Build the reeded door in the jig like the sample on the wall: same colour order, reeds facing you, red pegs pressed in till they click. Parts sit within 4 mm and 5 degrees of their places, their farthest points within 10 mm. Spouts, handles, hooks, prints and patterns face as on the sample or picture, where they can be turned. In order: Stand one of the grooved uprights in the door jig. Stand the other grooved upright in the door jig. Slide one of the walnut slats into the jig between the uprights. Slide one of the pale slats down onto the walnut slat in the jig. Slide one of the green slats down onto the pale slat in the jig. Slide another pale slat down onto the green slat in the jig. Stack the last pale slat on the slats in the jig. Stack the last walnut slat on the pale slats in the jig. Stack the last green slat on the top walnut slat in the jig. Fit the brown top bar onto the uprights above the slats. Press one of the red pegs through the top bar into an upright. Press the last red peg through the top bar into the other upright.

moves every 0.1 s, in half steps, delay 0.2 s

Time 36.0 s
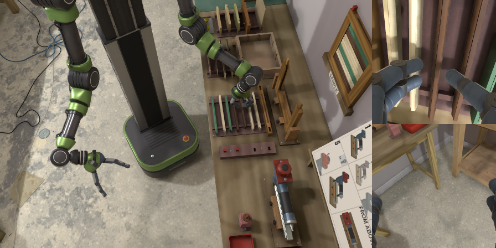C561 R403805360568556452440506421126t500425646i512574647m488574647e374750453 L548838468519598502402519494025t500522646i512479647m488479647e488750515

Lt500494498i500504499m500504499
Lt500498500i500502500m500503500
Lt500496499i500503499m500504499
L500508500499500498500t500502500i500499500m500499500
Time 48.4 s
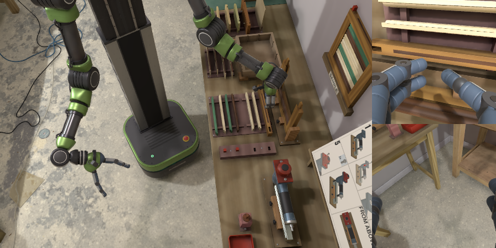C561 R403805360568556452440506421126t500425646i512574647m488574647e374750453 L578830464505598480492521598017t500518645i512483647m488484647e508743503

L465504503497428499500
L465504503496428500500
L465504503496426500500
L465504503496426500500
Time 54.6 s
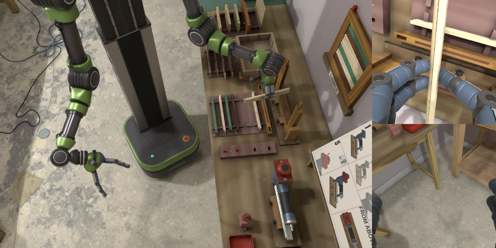C561 R403805360568556452440506421126t500425646i512574647m488574647e374750453 L574809464509596475487526596006t500512645i512489646m488489646e499747509

L529432502508574498500
L530432500506574499500
L530434500506574499500
L530436497505574497500
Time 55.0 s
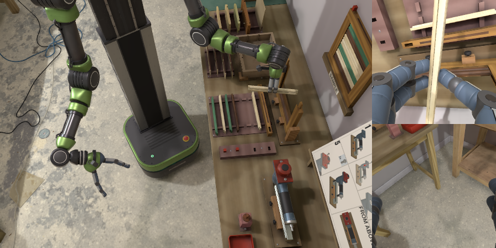C561 R403805360568556452440506421126t500425646i512574647m488574647e374750453 L579798464500597477528522594006t500512645i512489646m488489646e501746507

L530438497505574497500
L529440495505574497500
L529440495507574496500
L529442495507574496500
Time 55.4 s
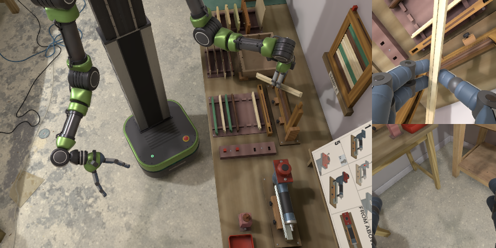C561 R403805360568556452440506421126t500425646i512574647m488574647e374750453 L584787464492598482564519574006t500512645i512489646m488489646e504745506

L531442494507574496500
L533444493505574497500
L536452494505570497500
L540462494505562497500
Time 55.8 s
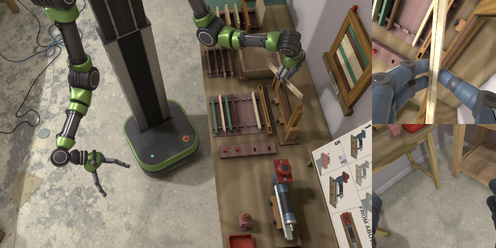C561 R403805360568556452440506421126t500425646i512574647m488574647e374750453 L589778463488599490589515542006t500512645i512489646m488489646e508743504

L541478496505548497500
L540492498503530498500
L530502501502516499500
hold
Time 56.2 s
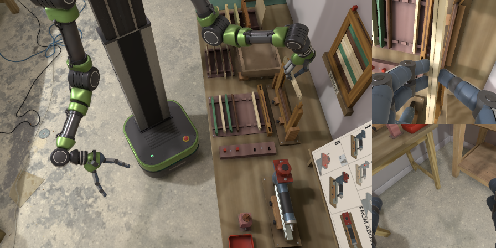C561 R403805360568556452440506421126t500425646i512574647m488574647e374750453 L596772462487599498599513510006t500512645i512489646m488489646e513741502

L506502503
hold
hold
hold
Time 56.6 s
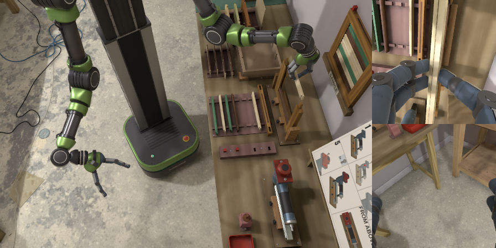C561 R403805360568556452440506421126t500425646i512574647m488574647e374750453 L599773462487599499599513506006t500512645i512489646m488489646e516739502

hold
hold
L497498502
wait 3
L497502502
L499506503502502499500
L499512503
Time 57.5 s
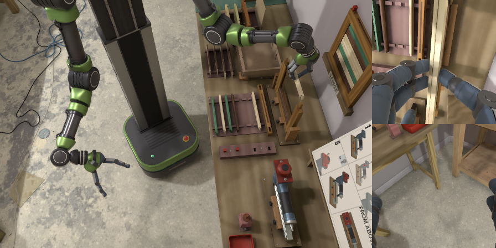C561 R403805360568556452440506421126t500425646i512574647m488574647e374750453 L599773462487599499599513506006t500512645i512489646m488489646e516739502

L499516503
L497522502
L497526502
L498534501
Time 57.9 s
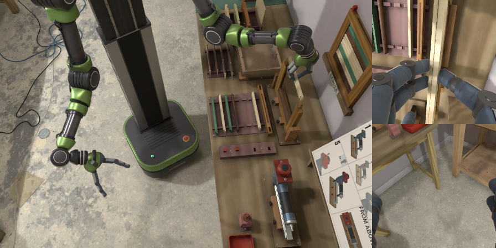C561 R403805360568556452440506421126t500425646i512574647m488574647e374750453 L599775462487599500599513505006t500512645i512489646m488489646e516739502

L498538501
L499538503
L499540503
L499560503
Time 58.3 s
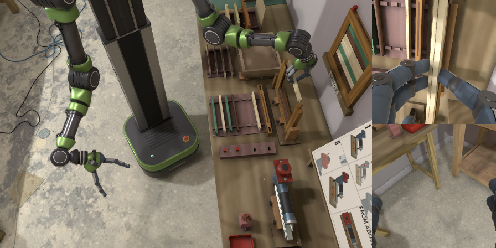C561 R403805360568556452440506421126t500425646i512574647m488574647e374750453 L599781462487599500599513505006t500512645i512489646m488489646e514740502

L498586501
L498608501
L498616501
L497620502
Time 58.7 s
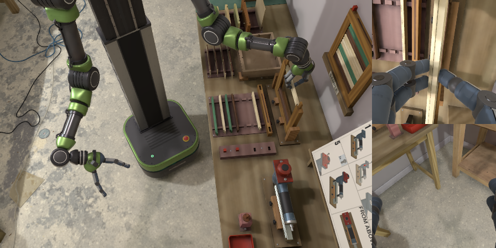C561 R403805360568556452440506421126t500425646i512574647m488574647e374750453 L599792462487599500599513505006t500512645i512489646m488489646e513741503

L497620502
L497620502
L498614501
L498586501
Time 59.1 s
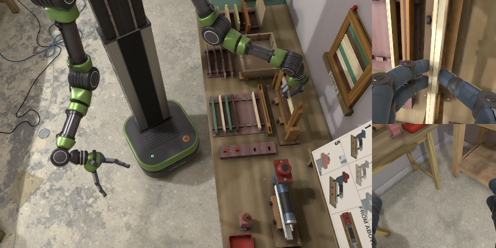C561 R403805360568556452440506421126t500425646i512574647m488574647e374750453 L599812462487599500599513505006t500512645i512489646m488489646e514741503

L498552501
L498522501
hold
hold
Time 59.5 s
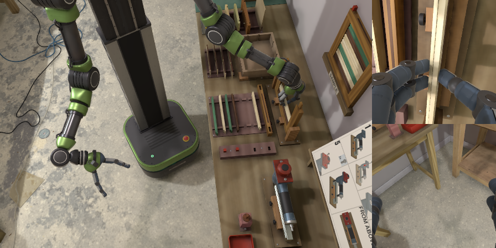C561 R403805360568556452440506421126t500425646i512574647m488574647e374750453 L599826462487599500599513505006t500512645i512489646m488489646e517738501

Lt500481491m500518492
hold
hold
Lt500490496i500508497m500509496
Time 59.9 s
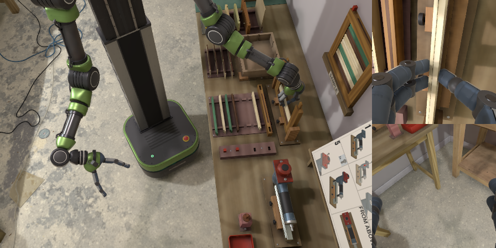C561 R403805360568556452440506421126t500425646i512574647m488574647e374750453 L599826462487599500599513505006t500512645i512489646m488489646e518738500

Lt500500499i500501500m500501500
Lt500501500i500499500m500499500
Lt500502500i500497500m500497500
Lt500503500i500496500m500496500
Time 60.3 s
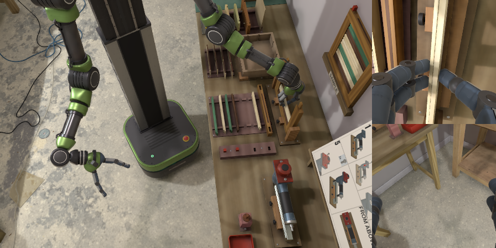C561 R403805360568556452440506421126t500425646i512574647m488574647e374750453 L599826462487599500599513505008t500514645i512488646m488488647e518738500

Lt500502500
hold
Lt500501500m500498500
L498492501
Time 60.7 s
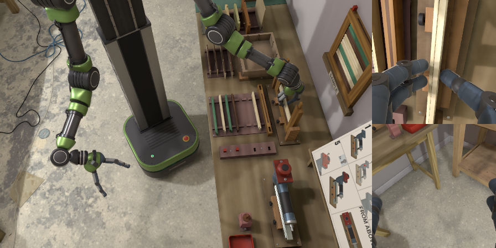C561 R403805360568556452440506421126t500425646i512574647m488574647e374750453 L599826462487599500599513505015t500516645i512484646m488484647e518738500

L498480501t500501500i500499500
L494466501
L485452502497500499500
L462456498495498498500
L434478496489498497500
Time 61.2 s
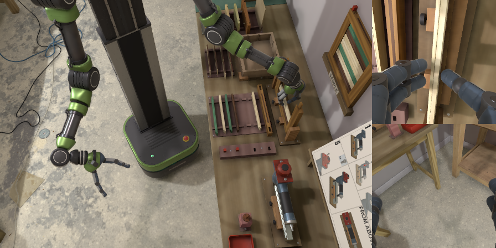C561 R403805360568556452440506421126t500425646i512574647m488574647e374750453 L599823462488599500599512505017t500517645i512483646m488483647e517739501

L405504493485498497500t500501501
L382524490480498497500
L371532487477498496500
L365536488475496496500
